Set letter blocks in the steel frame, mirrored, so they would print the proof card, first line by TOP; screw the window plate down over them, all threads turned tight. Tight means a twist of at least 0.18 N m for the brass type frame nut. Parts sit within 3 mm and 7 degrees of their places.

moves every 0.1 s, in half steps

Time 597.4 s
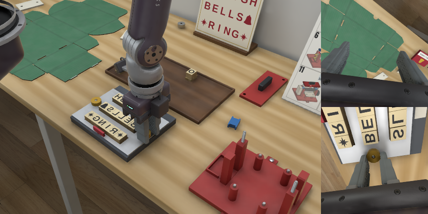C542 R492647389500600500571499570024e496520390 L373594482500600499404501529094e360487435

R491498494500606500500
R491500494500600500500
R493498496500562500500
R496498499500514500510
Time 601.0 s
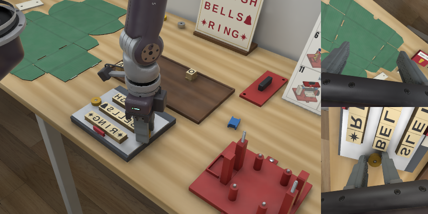C542 R491647391500600500525500597030e495520392 L373594482500600499404501529094e360486435

R498498500500498498470
R498498500500496498500
hold
R498498498500506500500
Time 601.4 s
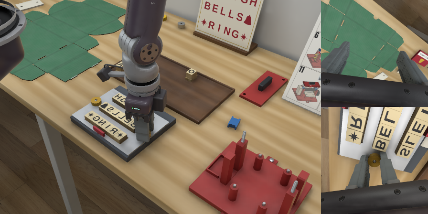C542 R491647391501600500524500597025e494520392 L373594482500600499404501529094e360487435

R498498498500528500500
R498498498500550500500
R498498498500560500500
R498498498500564500500
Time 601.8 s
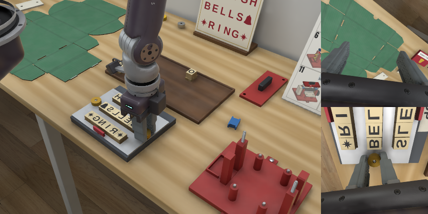C542 R491647391500600500557500582025e494520392 L373594482500600499404501529094e360486435

R498498498500564500500
R498498498500562500500
R498498500500564500500
R498498500500558500500
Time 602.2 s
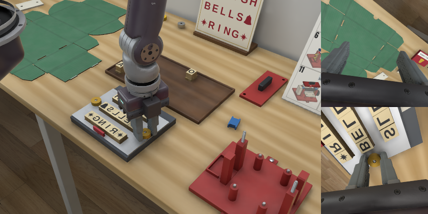C542 R491647391500600500588500547026e494520392 L373594482500600499404501529094e360486435

R498498500500536500500
R498498498500516500510
R498498498500504500505
hold
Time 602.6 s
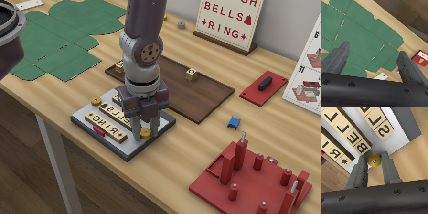C542 R491647391500600500593500537030e495520392 L373594482500600499404501529094e360487435

hold
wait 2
R498486500
R498472500
R498452500
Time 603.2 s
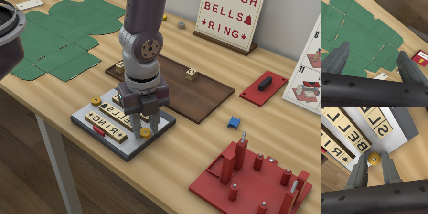C542 R491644391500600500593500537030e494517392 L373594482500600499404501529094e360487435

R500434500498500498540
R502420500498500500540
R504414501500500500538
R505416503
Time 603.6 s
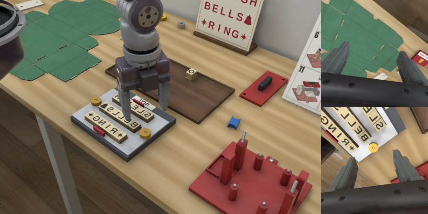C542 R492627391501600500593499537076e488501389 L373594482500600499404501529094e360487435

R505424503
R505444503
R502464500
R500484500
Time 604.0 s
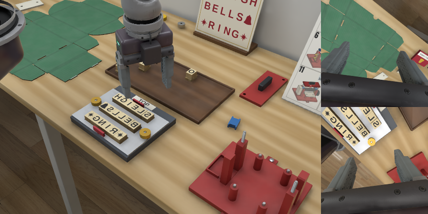C542 R493615392501600500593499537075e484489387 L373594482500600499404501529094e360487435

hold
hold
R498498498
hold
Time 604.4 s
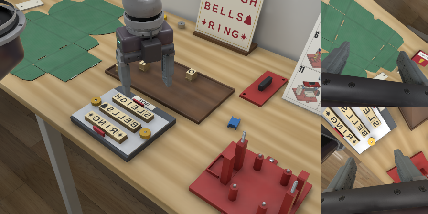C542 R493614392501600500593499537075e485488387 L373594482500600499404501529094e360487435

hold
hold
hold
hold
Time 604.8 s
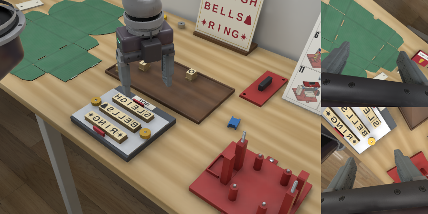C542 R493614392501600500593499537075e485488387 L373594482500600499404501529094e360487435

hold
hold
hold
hold
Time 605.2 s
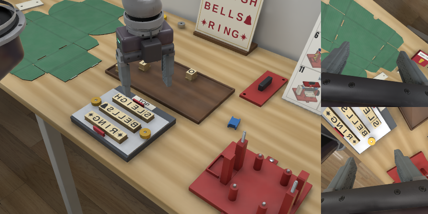C542 R493614392501600500593499537075e485488387 L373594482500600499404501529094e360487435

done
